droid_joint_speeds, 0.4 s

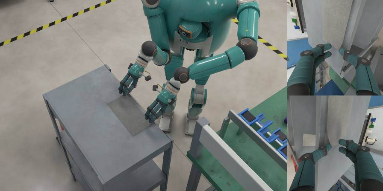R joints 44 -14 14 126 -39 -98 5, 522 -286 931, 62 -38 -68, 60 -34 73, 18, tips 0 -18 145, 12 17 146, -12 17 147. L joints 107 26 -88 72 -116 39 -133, 652 -139 933, 56 -45 -70, -54 44 -72, 18, tips 0 18 145, 12 -17 147, -12 -17 146. Torso joints 446. Camera 1505 -39 2152, -62 -10 -78, -17 99 1

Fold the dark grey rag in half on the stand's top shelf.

[-0.03, -0.01, -0.40, 0.28, -0.24, -0.39, 0.05, 0.86, 0.000, 0.000, 0.000, 0.000, 0.000, 0.000, 0.000, 0.000, 0.000, 0.06, 0.46, 0.03, 0.67, -0.13, 0.15, 0.25, 0.85, 0.000, 0.000, 0.000, 0.000, 0.000, 0.000, 0.000, 0.000, 0.000, 0.001]
